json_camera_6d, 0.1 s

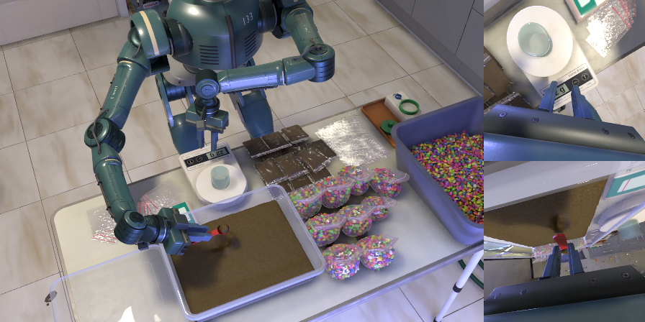R -94 183 1346, 77 15 62, -37 -69 62, 15. L -99 -46 1537, -3 76 65, -93 -26 25, 28. Base. Camera 1233, -2 -65 -76
{"right": {"position": [-0.094, 0.183, 1.346], "rotation": [-0.522, 0.704, 0.481, -0.367, -0.695, 0.619], "gripper": 0.015}, "left": {"position": [-0.099, -0.046, 1.537], "rotation": [-0.363, 0.598, -0.714, -0.931, -0.261, 0.255], "gripper": 0.028}, "base": [0.000, 0.000, 0.000]}

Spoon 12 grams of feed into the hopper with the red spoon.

{"right": {"position": [-0.094, 0.180, 1.342], "rotation": [-0.500, 0.709, 0.498, -0.367, -0.694, 0.620], "gripper": 0.000}, "left": {"position": [-0.051, -0.053, 1.526], "rotation": [-0.355, 0.492, -0.795, -0.931, -0.260, 0.255], "gripper": 0.068}, "base": [0.000, 0.000, 0.000]}
